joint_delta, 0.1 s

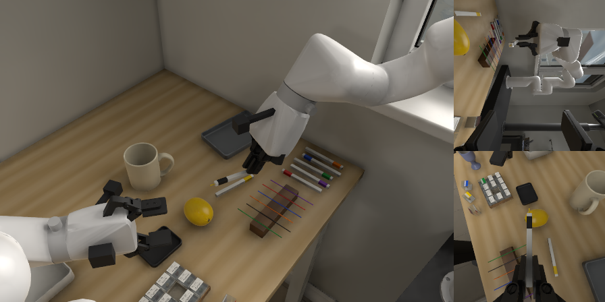R joints 37 -1 -21 129 39 42 -86, 514 -125 936, 12 48 -87, 97 -26 -1, 9. L joints -3 38 1 97 66 111 -50, 502 116 955, -49 -87 -1, -1 0 100, 88. Camera 146 289 1511, 53 -48 -70, -66 -75 2

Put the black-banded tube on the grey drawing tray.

R502496516531488377676491 L486496496493489521505501
